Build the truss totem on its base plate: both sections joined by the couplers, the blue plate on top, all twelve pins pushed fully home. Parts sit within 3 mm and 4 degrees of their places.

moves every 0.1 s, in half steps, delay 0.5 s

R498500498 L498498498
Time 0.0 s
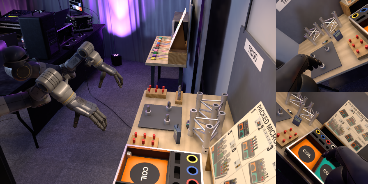C529 R452635433500600500600500500096t515488623i521606624m504606625r487607622l472604602e384626477 L461643533500600500400500500096t515512623i521394624m504394625r487393622l472396602e389639575

hold
R498498498i501500500r500489501l500498501
Ri502500500m501500500r500458494l502476507
Ri502500500m502500500r502437467l506446496
Rm502500500r503450448l507439468
Rl505462455
Rl501489465
Rl500500486
Rr500500495l501500495
Rl501501496
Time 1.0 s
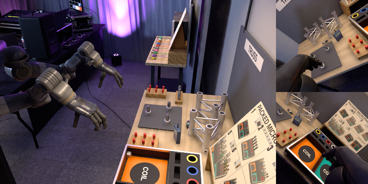C529 R452634433500600500600500500096t515488623i523605624m505606625r488550602l476562605e384626477 L461643533500600500400500500096t515512623i521394624m504394625r487393622l472396602e389639575

Rr500501497l500501497 Li501500500r500511501l500502501
Li502500500m501500500r500542494l502524507
Li502500500m502500500r502563467l506554496
Lr503550448l507561468
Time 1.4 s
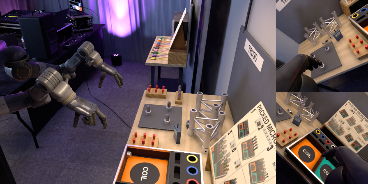C529 R452634433500600500600500500096t515488623i523606624m506606625r490540570l478538563e384626477 L461643533500600500400500500096t515512623i521394624m504394625r487393622l472396602e389639575

Lr502523457l505538455
Ll501510466
Ll500499484
Lr500500498
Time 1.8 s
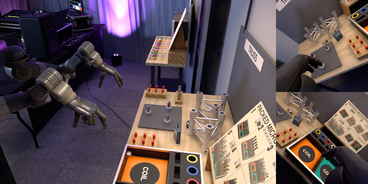C529 R452634433500600500600500500096t515488623i523606624m506606625r490540566l479539560e384626477 L461643533500600500400500500096t515512623i522395624m505394625r487423620l473411608e389639575

R498494498 L498494498r500499496l501500496
R498480498e502482500 L498480498e502482500
R498464496e502466500 L498462496r500500498e502466500
R498452496e504456498 L498450496r500500499e504456500
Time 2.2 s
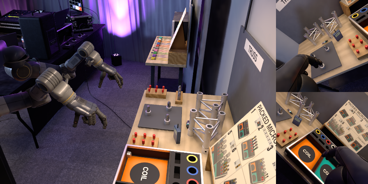C529 R452634433500600500600500500096t515488623i523606624m506606625r490541566l479539560e384626477 L461643533500600500400500500096t515512623i523394624m506394625r490461571l478461564e389639575

R498454496e504458498 L498452496e504456500
R498460498e502462500 L498458498e502460500
R498466498e500466500 L498464498e500466498
R498468498e498466500 L498468500e498468498
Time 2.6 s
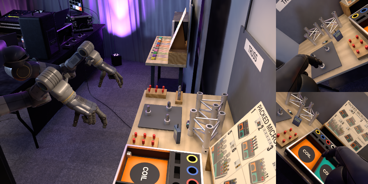C529 R452631433500600500600500500096t515488623i523606624m506606625r490541566l479539560e385622477 L461640533500600500400500500096t515512623i523394624m506394625r490460567l479461559e389635575

R498478498e496476500 L498478498e496476498
hold
hold
R498500498
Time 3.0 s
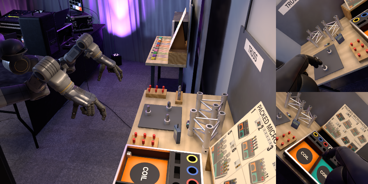C529 R452622433500600500600500500096t515488623i523606624m506606625r490541566l479539560e385613477 L461631533500600500400500500096t515512623i523394624m506394625r490460567l479461559e389626575

hold
hold
B501501500
B504505499
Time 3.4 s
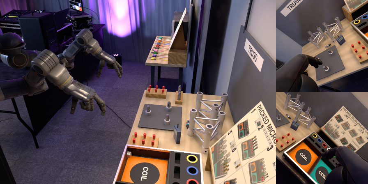C529 R452618433500600500600500500096t515488623i523606624m506606625r490541566l479539560e384610477 L461627533500600500400500500096t515512623i523394624m506394625r490460566l479461559e388623575

B509510497
B515516496
B520522495
B524527494
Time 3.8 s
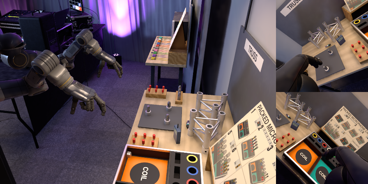C529 R452618433500600500600500500096t515488623i523606624m506606625r490541566l479539560e385610477 L461627533500600500400500500096t515512623i523394624m506394625r490460566l479461559e389623575

B528531492
B532534491
B535538490
B538542490
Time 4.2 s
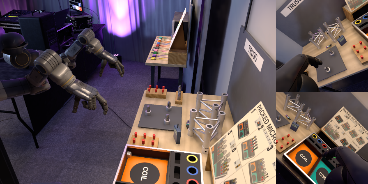C529 R457618438500600500600500499096t515488623i523606624m506606625r490541566l479539560e391610483 L467627537500600500400500501096t515512623i523394624m506394625r490460566l479461559e396623580

B541545489
B544548488
B546550487
B547551487
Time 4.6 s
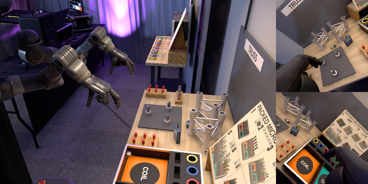C529 R468618448500600500600500496096t515488623i523606624m506606625r490541566l479539560e405610496 L481627547500600500400500504096t515512623i523394624m506394625r490460566l479461559e413623593

B547552487
B548552487
B548552487
B547552487
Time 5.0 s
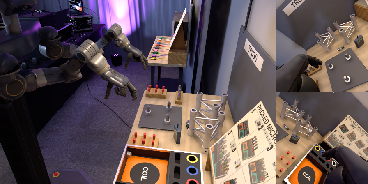C529 R486618463500600500600500493096t515488623i523606624m506606625r490541566l479539560e425610514 L502627562500600500400500507096t515512623i523394624m506394625r490460566l479461559e437623611

B546550487
B544548488
B542546489
B539543489
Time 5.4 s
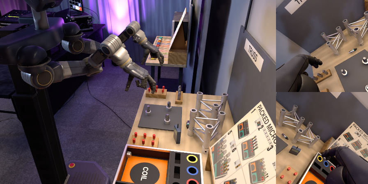C529 R507618480500600500599500489096t515488623i523606624m506606625r490541566l479539560e448610533 L527627577500600500401500511096t515512623i523394624m506394625r490460566l479461559e464623629

B536539490
B533536491
B529532492
B525527493
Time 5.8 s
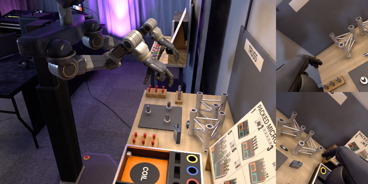C529 R528619495500600500599500485096t515488623i523606624m506606625r490541566l479539560e471610550 L552628592499600500401499515096t515512623i523394624m506394625r490460566l479461559e489623645

B520522495
R494498495 B515517496
B510512497
B506507498
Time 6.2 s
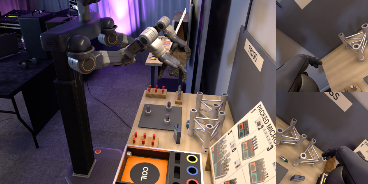C529 R545618505500600500598500482096t515488623i523606624m506606625r490541566l479539560e488610561 L571627602500600500402500518096t515512623i523394624m506394625r490460566l479461559e509623657

hold
hold
hold
hold
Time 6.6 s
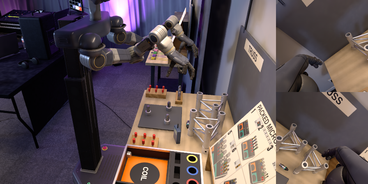C529 R554618511500600500598500481096t515488623i523606624m506606625r490541566l479539560e496610567 L582628607499600500402499519096t515512623i523394624m506394625r490460566l479461559e519623662

hold
hold
R499498496
R499492490499504496500
